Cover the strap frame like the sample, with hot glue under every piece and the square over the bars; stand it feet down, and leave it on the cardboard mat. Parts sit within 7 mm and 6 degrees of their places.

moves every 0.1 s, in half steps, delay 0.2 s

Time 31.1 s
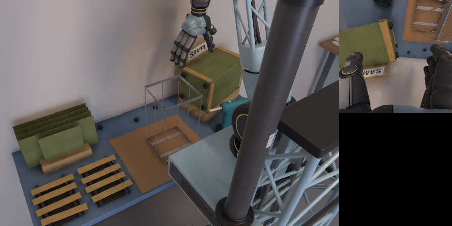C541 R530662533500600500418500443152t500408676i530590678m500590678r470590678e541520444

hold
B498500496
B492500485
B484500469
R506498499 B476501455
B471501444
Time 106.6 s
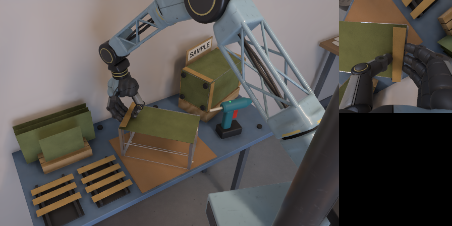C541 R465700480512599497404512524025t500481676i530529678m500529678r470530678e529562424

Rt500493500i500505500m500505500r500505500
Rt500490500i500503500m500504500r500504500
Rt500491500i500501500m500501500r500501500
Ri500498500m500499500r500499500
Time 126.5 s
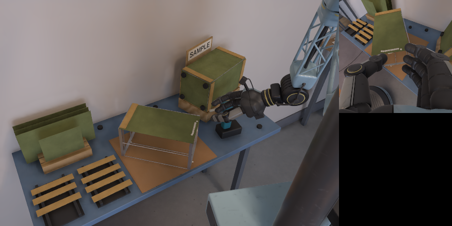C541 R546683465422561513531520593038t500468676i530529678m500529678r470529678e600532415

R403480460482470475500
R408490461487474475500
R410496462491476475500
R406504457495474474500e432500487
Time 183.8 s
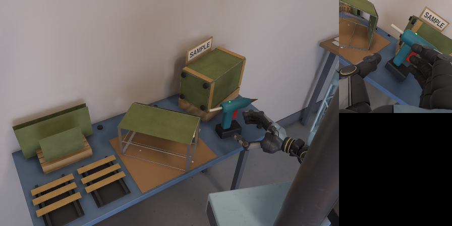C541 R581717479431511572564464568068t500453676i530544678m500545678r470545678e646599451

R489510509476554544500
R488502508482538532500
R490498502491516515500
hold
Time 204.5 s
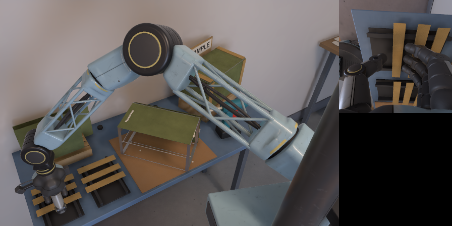C541 R408737401500600499448501585038t500468676i530529678m500530678r470529678e493590408

R500504500t500505500i500495500m500495500r500495500
Rt500505500i500495500m500495500r500495500
Rt500505500i500495500m500495500r500495500
Rt500505500i500495500m500495500r500495500
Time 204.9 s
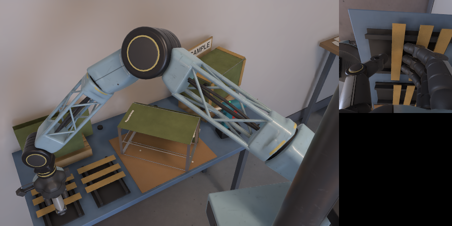C541 R408739401500600499448501585029t500472676i530525678m500525678r470525678e493591408

Rt500505500i500495500m500495500r500495500
Rt500502500i500499500m500499500r500499500
Rt500504498i500499499m500498499r500498499
Rt500508497i500498499m500497499r500497499
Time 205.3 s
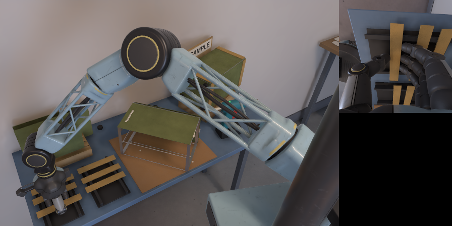C541 R408739401500600499448500585023t500475677i530521679m500521679r470521679e493591408

R502496499t500509496i500496498m500496498r500496498
R502478499t500508497
R503458501503500503500i500495498m500495498r500495498e513470499
R509454505515494509500t500508498i500495499e518446485
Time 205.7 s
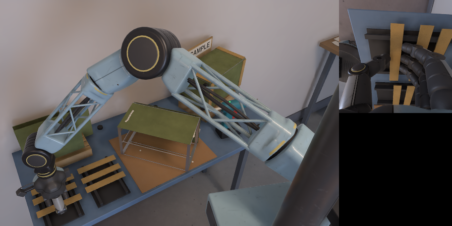C541 R408738401500600499448501585022t500476676i530522678m500521678r470521678e493589408

R517462508527486516500e513426457
R520464506535484519500e505414423
R526460508537482518500e501416410
R539454518539480513500e505420408
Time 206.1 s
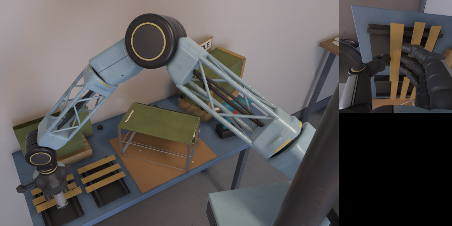C541 R411730403491599513443484581022t500476676i530521678m500521678r470521678e496575399

R554448526540480506500e508426400
R564442530541478499500e510430397
R579418539544476487500e527428415
R595396549546476475500
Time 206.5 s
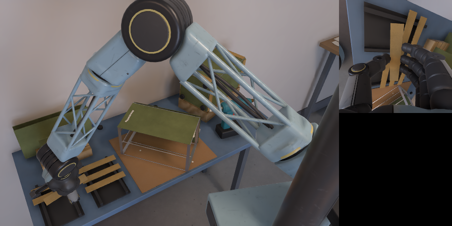C541 R418721407480592534436461566022t500476676i530521678m500521678r470521678e497562384

R595388556537480466500
R587392553528486459500
R575406558520490456500
R566420563511492456500
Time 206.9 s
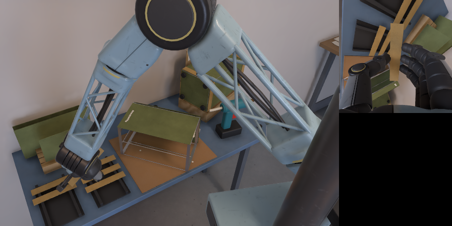C541 R436701417484581557420456540022t500476676i530521678m500521678r470521678e507546371

R559428568503496457500
R556442580494498459500
R552462600486498458500
R547480615480500461500
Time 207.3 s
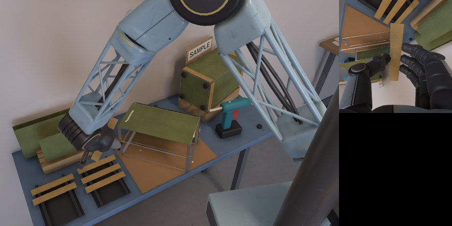C541 R453681432506577563406483530022t500476676i530521678m500521678r470521678e520536376

R539506616472502471500e515532596
R531526611466502483500e516542609
R528540610463504490500e515550607
R524550607459506501500e509554593
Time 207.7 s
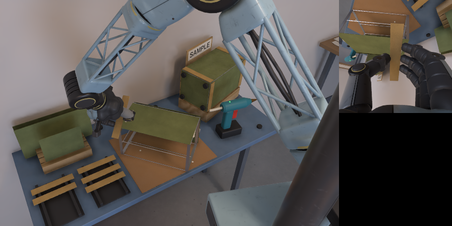C541 R462679455526584549405511530022t500476676i530521678m500521678r470521678e524542396

R520556598454506510500e509556584
R516552578451508522500e523550584
R514546560448510530500e542548588
R510526537461508526500e539534566
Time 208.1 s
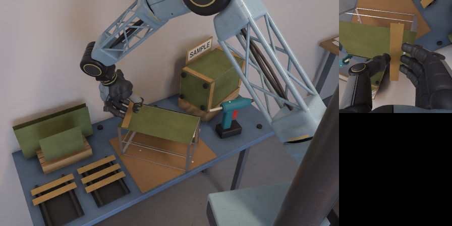C541 R466688474527594523406520529022t500476676i530521678m500521678r470521678e525552411

R505510515
hold
hold
R482518508501500502500
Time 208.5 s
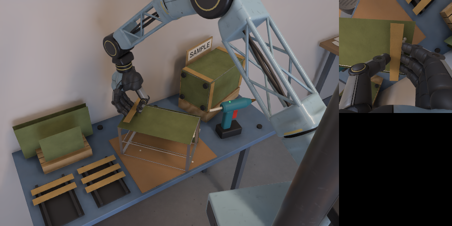C541 R468695482512599496405513529022t500476676i530521678m500521678r470521678e531559424

R465532514
R469530510
R488514503t500506498i500496499m500497499r500497499
R503502501t500502500i500499500m500499500r500499500
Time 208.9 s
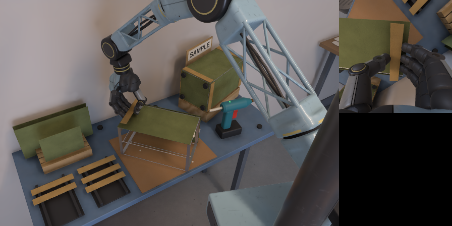C541 R463699484512599496405512529022t500476676i530521678m500521678r470521678e528564426

Rt500499500i500501500m500501500r500501500
R500502500
Rt500499500i500501500m500501500r500501500
Ri500501500m500501500r500501500
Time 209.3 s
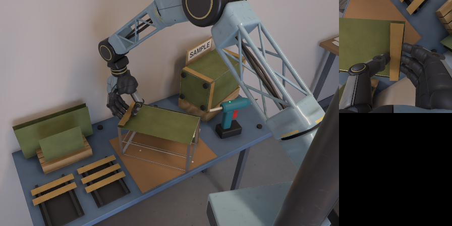C541 R463701484511599496405512529024t500475676i530522678m500522678r470522678e527565426

Rt500497500i500503500m500503500r500503500
Rt500494500i500506500m500506500r500506500
Rm500505500r500505500
Rt500497500
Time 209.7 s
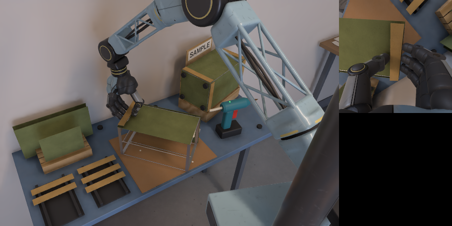C541 R463701484511599496405512529028t500473676i530524678m500524678r470524678e527565426

hold
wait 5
R499500498
hold
hold
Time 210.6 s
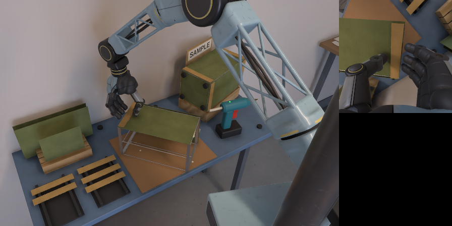C541 R463700484511599496405512529036t500469676i530529678m500528678r470528678e527565426

hold
R500478500t500499500i500501500m500501500r500501500
R502454499501502502500
R508430494502522504500t500496500i500504500m500504500r500504500
R518416487498544505500t500493500i500507500m500507500r500507500
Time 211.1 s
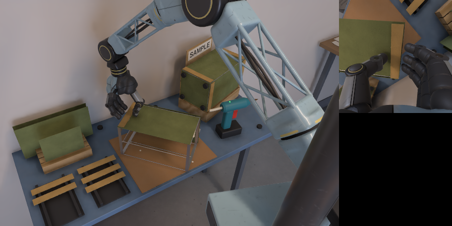C541 R463698484511599496405512529037t500469676i530529678m500529678r470529678e529562425

R531402482498550510500t500490500i500510500m500510500r500510500
R546392479498546516500t500488500i500511500m500511500r500511500
R559390480500540520500t500489500i500510500m500510500r500510500
R568396485498534521500
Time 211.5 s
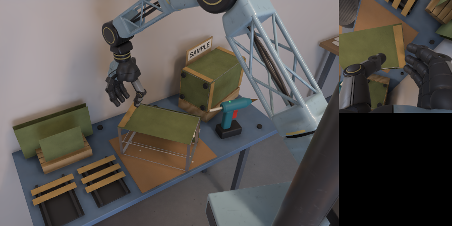C541 R467679481504600494417506556052t500462677i530537679m500537679r470537678e540546416

R576404488497532523500
R586410492498532525500
R598416493499532527500
R605426499497532528500e589444429
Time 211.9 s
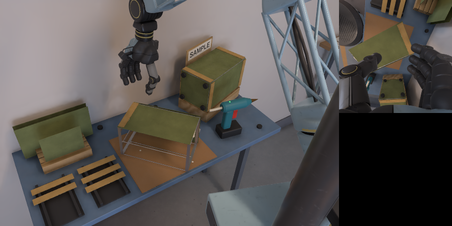C541 R482657478485599496435494576068t500453677i530545679m500544678r470544678e560529403

R609438503495530528500e579454431
R613452506495530528500
R613464508496528530500
R614478510496528530500
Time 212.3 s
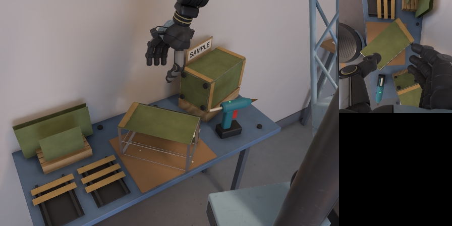C541 R504642478464593500457483589069t500453677i530545679m500545678r470544678e578518388

R615492512496530530500
R618506513496530530500
R619520512496532530500
R622534513497534532500
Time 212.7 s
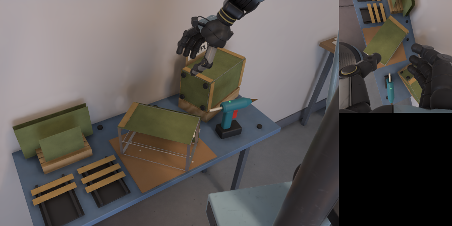C541 R528637480445583509482478596069t500453677i530545679m500545678r470545678e590515381

R619552512496534535500
R617570511496536535500
R609588508495538533500
R594598504496538530500
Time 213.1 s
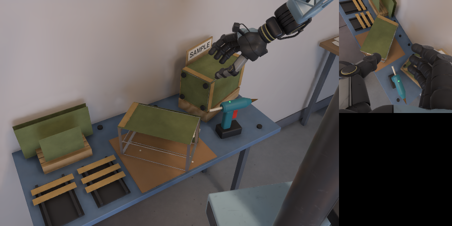C541 R551644483432570521508479597069t500453677i530545679m500545678r470545678e598516384

R577598500499534527500
R563596498500532524500
R548594494501530522500
R534590493502528519500
